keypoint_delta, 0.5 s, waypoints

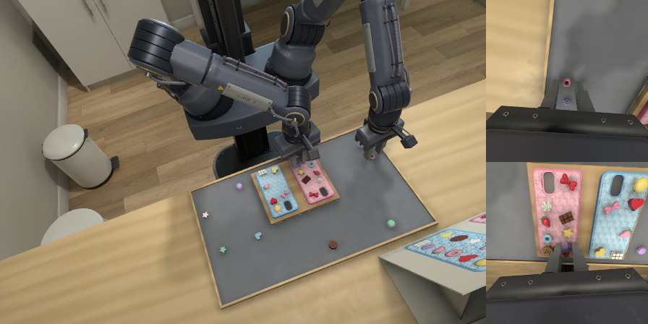R 27 773 506, 0 100 0, -90 0 -43, 17. L 240 808 537, 0 100 1, -91 0 -41, 28. Base. Camera 846, -14 82 55, 99 16 0

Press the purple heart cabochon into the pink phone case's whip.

R500517500512501507485501494 L501514499503501503495501499 B500500500
